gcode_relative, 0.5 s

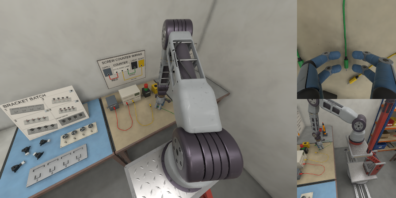R 643 -194 21, -1 0 -100, -56 83 1, 25, tips 19 -20 131, 18 20 130, -18 21 131, -18 -21 131. Base. Head -27 49. Camera 188 155 772, 59 -30 -75, -45 -89 0

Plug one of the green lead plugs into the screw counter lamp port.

G91 G1 X0.0 Y-0.3 Z-20.3 A0.0 B0.0 C0.0 S25.0
